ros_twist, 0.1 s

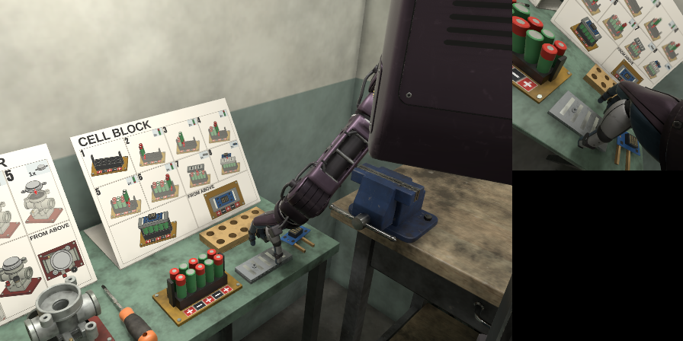R 340 -276 843, 0 0 -100, 91 -41 0, 46, tips 13 -1 105, 12 79 105, 5 36 62, -9 34 56, -18 33 50. Camera 79 393 1415, 35 -81 -47, -92 -40 2

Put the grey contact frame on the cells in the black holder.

twist: {linear: {x: 0.001, y: 0.002, z: -0.020}, angular: {x: 0.00, y: 0.00, z: 0.00}}
gripper: {position: 0.045}
thumb: {thumb_x: -0.003, thumb_y: 0.010, thumb_z: -0.002}
index: {index_x: 0.000, index_y: -0.030, index_z: 0.000}
middle: {middle_x: 0.000, middle_y: 0.000, middle_z: 0.000}
ring: {ring_x: 0.000, ring_y: 0.000, ring_z: 0.000}
little: {little_x: 0.000, little_y: 0.000, little_z: 0.000}
